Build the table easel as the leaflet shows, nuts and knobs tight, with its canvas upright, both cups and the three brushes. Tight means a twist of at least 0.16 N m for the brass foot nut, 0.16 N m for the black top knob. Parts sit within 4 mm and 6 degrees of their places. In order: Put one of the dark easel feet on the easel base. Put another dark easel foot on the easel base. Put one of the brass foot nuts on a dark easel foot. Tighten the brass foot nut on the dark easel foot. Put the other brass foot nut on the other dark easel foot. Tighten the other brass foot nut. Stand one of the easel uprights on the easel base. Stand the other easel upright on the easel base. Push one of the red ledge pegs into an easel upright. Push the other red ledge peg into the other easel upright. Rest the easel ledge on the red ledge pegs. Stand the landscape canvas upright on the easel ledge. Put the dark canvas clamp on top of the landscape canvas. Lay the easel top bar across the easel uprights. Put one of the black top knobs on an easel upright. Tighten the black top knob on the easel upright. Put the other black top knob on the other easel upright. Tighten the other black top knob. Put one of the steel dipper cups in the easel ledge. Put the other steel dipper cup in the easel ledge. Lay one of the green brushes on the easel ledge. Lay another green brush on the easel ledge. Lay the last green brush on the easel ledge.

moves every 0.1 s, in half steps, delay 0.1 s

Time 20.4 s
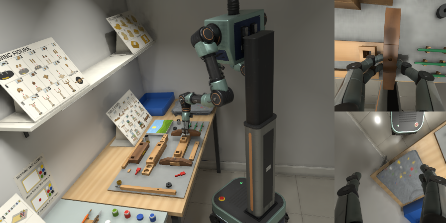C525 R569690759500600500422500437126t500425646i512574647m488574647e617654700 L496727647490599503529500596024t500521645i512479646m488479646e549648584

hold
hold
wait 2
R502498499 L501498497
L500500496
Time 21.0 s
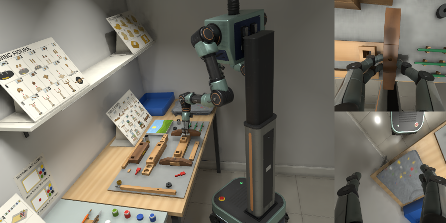C525 R569690759500600500422500437126t500425646i512574647m488574647e617654700 L496727647490599503529500596024t500521645i512479646m488479646e549648584

hold
L501498497
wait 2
L502500499
L503504501499498503500
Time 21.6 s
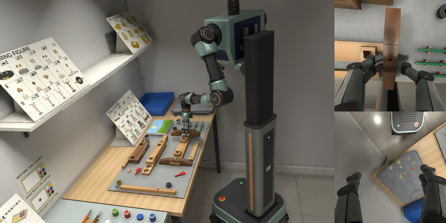C525 R569690759500600500422500437126t500425646i512574647m488574647e617654700 L496728647490599503529500596024t500521645i512479646m488479646e549648584

L503508501
L503510501
L502510499
L502510499
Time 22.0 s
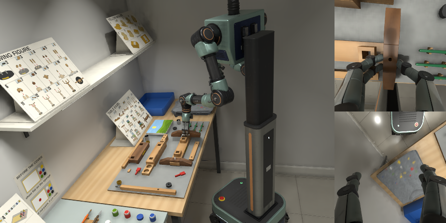C525 R569690759500600500422500437126t500425646i512574647m488574647e617654700 L496730647489599503529501596024t500521645i512479646m488479646e549649585

L502510499
L502510499
L501510497
L501510497
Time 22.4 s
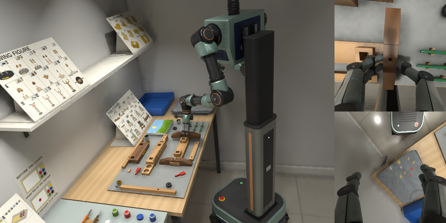C525 R569690759500600500422500437126t500425646i512574647m488574647e617654700 L496732647489599503529501596024t500521645i512479646m488479646e549649586

L502508499499500503500
L502508499
L502510499
L502510499
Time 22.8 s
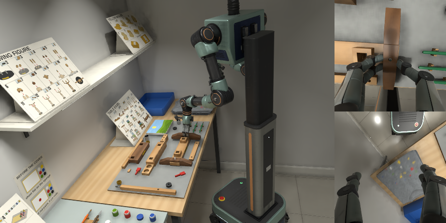C525 R569690759500600500422500437126t500425646i512574647m488574647e617654700 L496734647488599502529501596024t500521645i512479646m488479646e550649587

L501498497
hold
hold
hold
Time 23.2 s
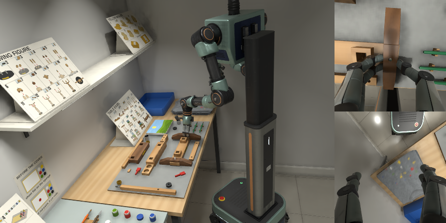C525 R569690759500600500422500437126t500425646i512574647m488574647e617654700 L496735647488599502529502596024t500521645i512479646m488479646e550649587

hold
hold
L500498500
L501500502
L501500502502500499500
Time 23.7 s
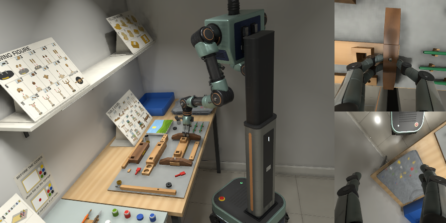C525 R569690759500600500422500437126t500425646i512574647m488574647e617654700 L496735647488599502529502596024t500521645i512479646m488479646e550649587

L502500499t500485495m500514496
L503500497
hold
L503500497
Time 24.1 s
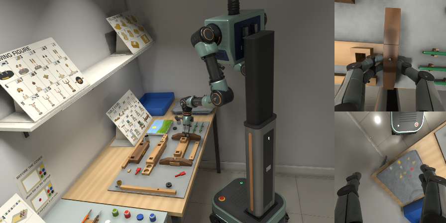C525 R569690759500600500422500437126t500425646i512574647m488574647e617654700 L496735647488599502528501596024t500521645i512479646m488480646e550649587

L502498495
L500498496t500485495m500512496
L498498496
L498500496t500485495i500512496m500511496
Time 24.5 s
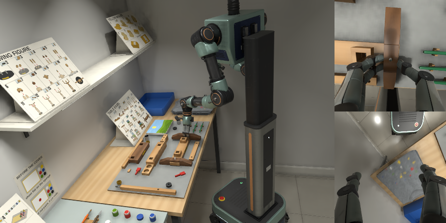C525 R569690759500600500422500437126t500425646i512574647m488574647e617654700 L496735647488599502528501596025t500522645i512480646m488480646e550649587

L497500497
L496500500
hold
L496500502t500486495i500511496m500509496
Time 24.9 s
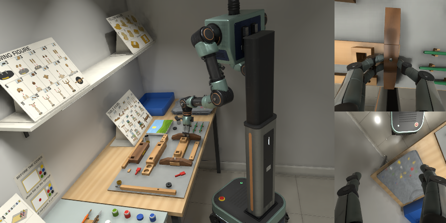C525 R569690759500600500422500437126t500425646i512574647m488574647e617654700 L496735647489599502528501596025t500522646i512480646m488480646e549649587

L499500503
Lm500510497
Lt500485495
L499498498t500484495i500512496m500511497
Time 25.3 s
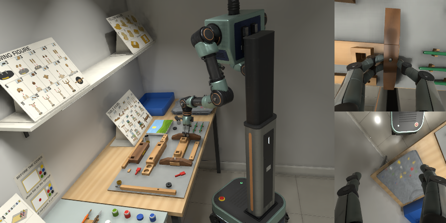C525 R569690759500600500422500437126t500425646i512574647m488574647e617654700 L496735647489599502528501596025t500522645i512480646m488480646e549649588

Lt500484494
L501500497
Lt500485495
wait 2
L499504498
L499508498
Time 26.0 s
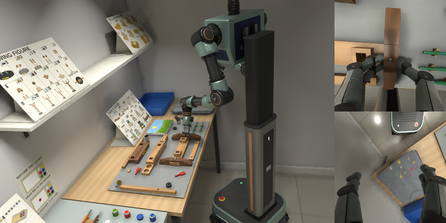C525 R569690759500600500422500437126t500425646i512574647m488574647e617654700 L496735647488599502528501596025t500522646i512480646m488480646e549649587

L501498497
hold
L499498498
hold
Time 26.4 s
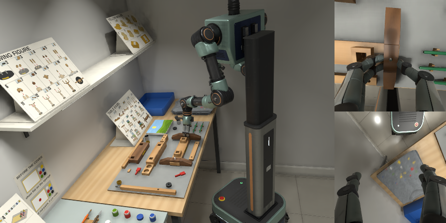C525 R569690759500600500422500437126t500425646i512574647m488574647e617654700 L496735647488599502528501596025t500522646i512480646m488480646e549649587

hold
hold
Lt500488496i500509497m500508497
Lt500495499i500503499m500503499
Lt500501500i500499500m500499500
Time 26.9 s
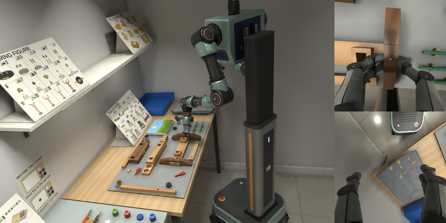C525 R569690759500600500422500437126t500425646i512574647m488574647e617654700 L496735647488599502528501596025t500522646i512480646m488480646e549649587

Lt500502500i500498500m500498500
Lt500503500i500497500m500497500
Lt500504500i500496500m500495500
Lt500507499i500493500m500490500
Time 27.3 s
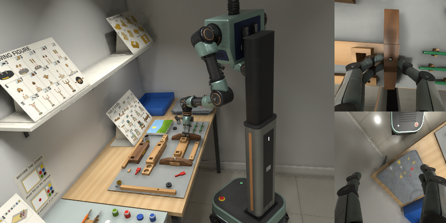C525 R569690759500600500422500437126t500425646i512574647m488574647e617654700 L496735647488599502528501596029t500525646i512478646m488479646e549649587

Lm500489500
Li500495500m500488501
Lt500501500i500495501m500488502
L500498496m500488502
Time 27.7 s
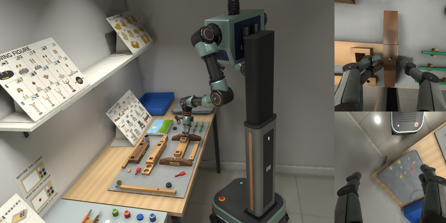C525 R569690759500600500422500437126t500425646i512574647m488574647e617654700 L496735648488599503528501596040t500531645i512473646m488474645e549649587

L499482494i500496501m500488502
L499460492t500498500i500499500m500495501
L489438496500508500500t500497500i500503500m500503500
L478426501499516498500t500493498i500507498m500511498
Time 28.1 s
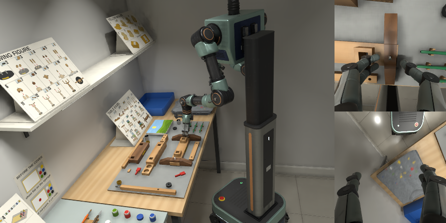C525 R569690759500600500422500437126t500425646i512574647m488574647e617654700 L496729647488599502529501596046t500530645i512469647m488465647e549648585

L464434502497524499500t500489497i500511498m500514497
L455456502497530499500t500501500i500501500m500501500
L449466502497534499500i500497501m500497501
L447470503497536497500t500507502
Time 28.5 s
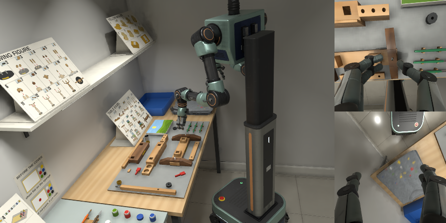C525 R569690759500600500422500437126t500425646i512574647m488574647e617654700 L488717647489599503546502589032t500524644i512476646m488475646e537648581

L447470503497536497500
L449468502497534499500
L453470503499532498500
L461476501499528498500
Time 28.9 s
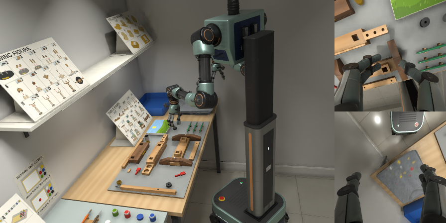C525 R569690759500600500422500437126t500425646i512574647m488574647e617654700 L477711648492600503567503574040t500529645i512472646m488472646e522647579

L476484500500516500500
L494492501500506500500
hold
hold
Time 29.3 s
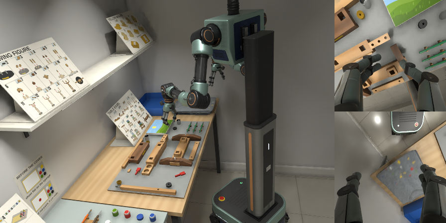C525 R569690759500600500422500437126t500425646i512574647m488574647e617654700 L472708649493600504575503566040t500529645i512472646m488472646e518646579

hold
hold
hold
L502500499
hold
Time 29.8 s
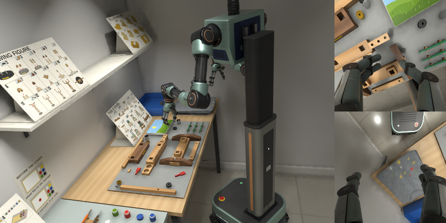C525 R569690759500600500422500437126t500425646i512574647m488574647e617654700 L472709649493600504575503566040t500529645i512472646m488472646e518646579

hold
hold
R502502499 L502502499
R502514499e500514500 L502514499e501516502
R502530499e500532500 L502530499e501534502
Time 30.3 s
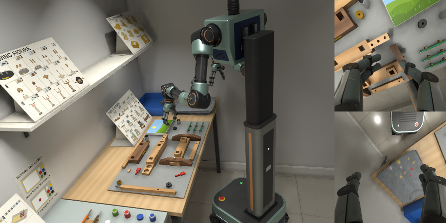C525 R569692759500600500422500437126t500425646i512574647m488574647e617655700 L472710649493600504575503566040t500529645i512472646m488472646e518647579

R502544499e500544500 L502544499e502546504
R502552499e502544499 L502550499e504548505
R502548499e502544499 L502546499e503544503
R504542498e500542500 L502542499e501544502
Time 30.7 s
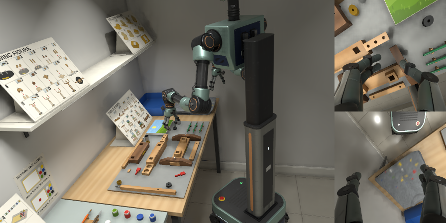C525 R569701759500600500422500437126t500425646i512574647m488574647e617662700 L472719649493600504575503567040t500529645i512472646m488472646e519654579

R502538499e498542501 L502538499e500542500
R502528499e497540503 L501528497e497538497
R502512499e497526503 L501512497e494524496
R502500499
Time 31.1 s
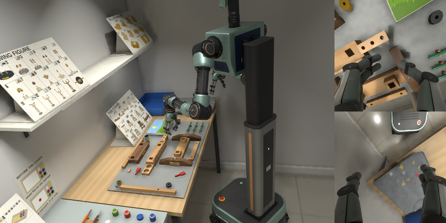C525 R569708759500600500422500437126t500425646i512574647m488574647e617671700 L472727649493600504575503567040t500529645i512472646m488472646e518663579

L502498499
hold
hold
L483498501498512501500
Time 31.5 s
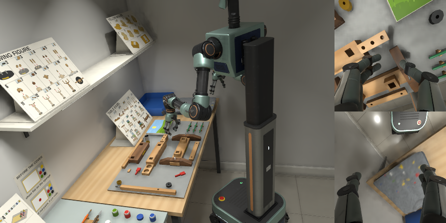C525 R569708759500600500422500437126t500425646i512574647m488574647e617672700 L472726649493600504575503567040t500529645i512472646m488472646e518663579

L464498502497524499500
L450500504497534499500
L444500502497538499500
L444498502497538499500
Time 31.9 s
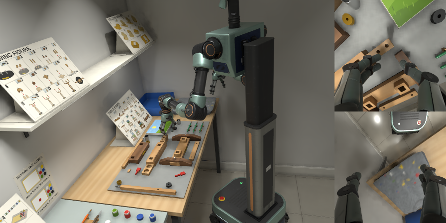C525 R569708759500600500422500437126t500425646i512574647m488574647e617672700 L464727650494600503586503551040t500529645i512472646m488472646e512663580

L447496503499536498500
L445496504499538498500
L444498502497538499500
L442498503497538499500
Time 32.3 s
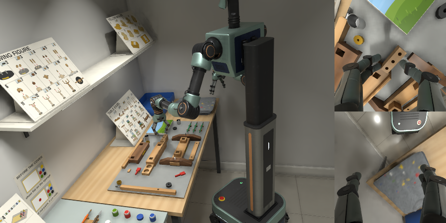C525 R569708759500600500422500437126t500425646i512574647m488574647e617672700 L452726650497600503596502526040t500529645i512472646m488472646e503661584

L443498505497538499500
L445498504497538499500
L447498503497538499500
L446498501497538499500
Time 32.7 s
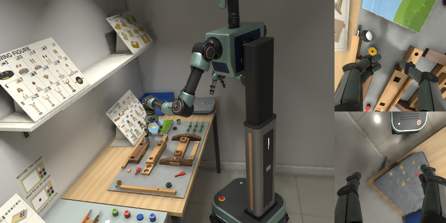C525 R569708759500600500422500437126t500425646i512574647m488574647e617672700 L440727651499600502600501499040t500529645i512472646m488472646e496660591

L447500503497538499500
L456508504498530501500
L468516503498522501500
L485514500498512501500
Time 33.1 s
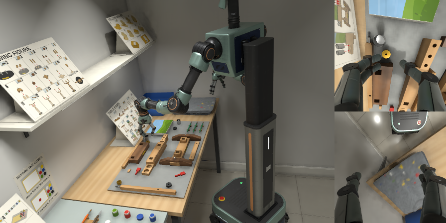C525 R569708759500600500422500437126t500425646i512574647m488574647e617672700 L429728652500600500597500475040t500529645i512472646m488472646e490659599

hold
hold
hold
hold
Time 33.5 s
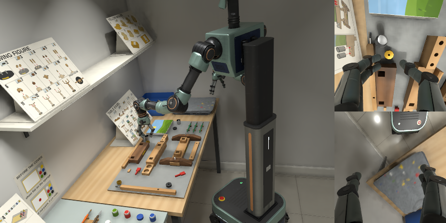C525 R569708759500600500422500437126t500425646i512574647m488574647e617672700 L428730652500600500596500471040t500529645i512472646m488472646e489659602

hold
hold
L500514500
L500530500
L501538502
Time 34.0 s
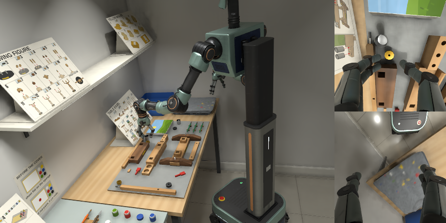C525 R569708759500600500422500437126t500425646i512574647m488574647e617672700 L428732652500600500596500471040t500529645i512472646m488472646e489659602

L501536502
L500534500501502502500
L502526499
L503514501
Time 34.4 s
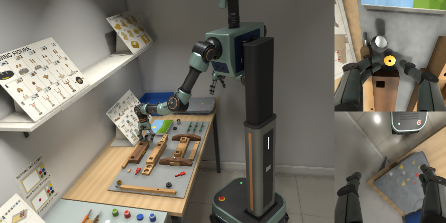C525 R569708759500600500422500437126t500425646i512574647m488574647e617672700 L427741652500600500596500471040t500529645i512472646m488472646e490660607

hold
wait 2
L502500499
L501502497
L503506497
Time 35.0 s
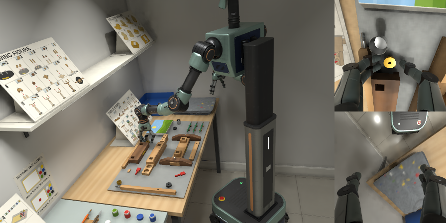C525 R569708759500600500422500437126t500425646i512574647m488574647e617672700 L427741652499600500596501471040t500529645i512472646m488472646e490660608

L502498499i500499500
hold
hold
hold
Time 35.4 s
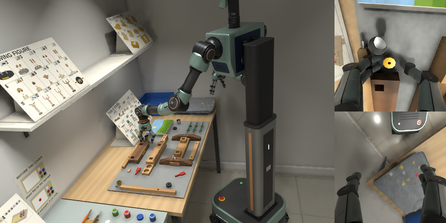C525 R569708759500600500422500437126t500425646i512574647m488574647e617672700 L428741652499600500596501471040t500529645i512472646m488472646e490660608

hold
hold
L501496497499498498500
Lt500496500i500504500m500504500
Lt500492500i500507500m500507500
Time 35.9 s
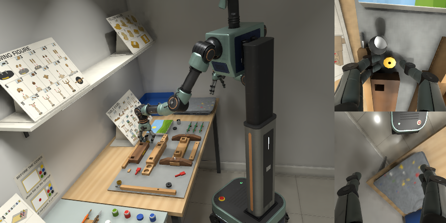C525 R569708759500600500422500437126t500425646i512574647m488574647e617672700 L427741652500600500596500471040t500529645i512472646m488472646e490660608

Lt500494499i500504499m500505499
Lt500486495i500511497m500511497
Lt500497500i500502500m500503500
Lt500498501i500503501m500503501
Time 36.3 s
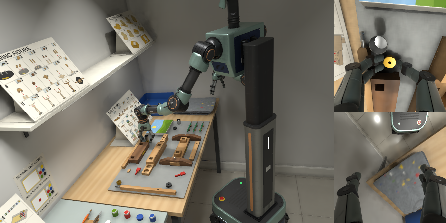C525 R569708759500600500422500437126t500425646i512574647m488574647e617672700 L427741652500600500596500471021t500519643i512480645m488481645e490660608

Lt500501501i500500501m500499501
Lt500490497i500507498m500507498
Lt500482492i500513495m500513495
Lt500484493m500512495
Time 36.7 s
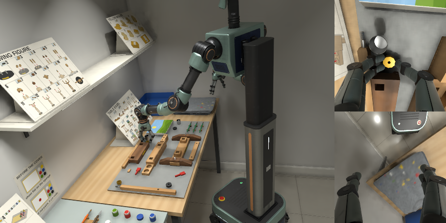C525 R569708759500600500422500437126t500425646i512574647m488574647e617672700 L427741652500600500596500471019t500518644i512480646m488482646e490660608

Lt500486494i500514495m500512496
Lt500488496i500513496m500510497
L504496498t500493498i500509498m500506499
Li500508498
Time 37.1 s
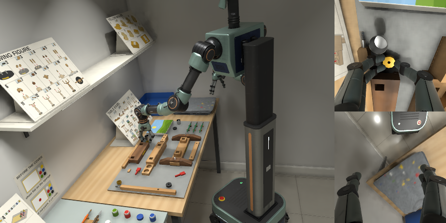C525 R569708759500600500422500437126t500425646i512574647m488574647e617672700 L427741652500600500596500471018t500517644i512481646m488483645e490660608

Lt500493498i500507498m500505499
Lt500493498i500506498m500504499
Lt500494498
Li500505499m500503499
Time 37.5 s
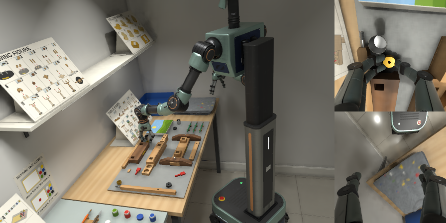C525 R569708759500600500422500437126t500425646i512574647m488574647e617672700 L428741652500600500596500471019t500518645i512481646m488483646e490660607

L502496499t500495498
Li500504499m500502499
L502496499t500496499
hold
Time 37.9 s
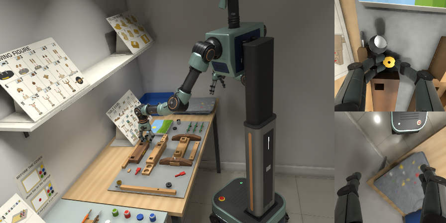C525 R569708759500600500422500437126t500425646i512574647m488574647e617672700 L428741652500600500596500471019t500518645i512481646m488482646e490660607

hold
L503472501503500501500t500495498i500505498m500503499
L507448501503502501500
L527440497501506502500
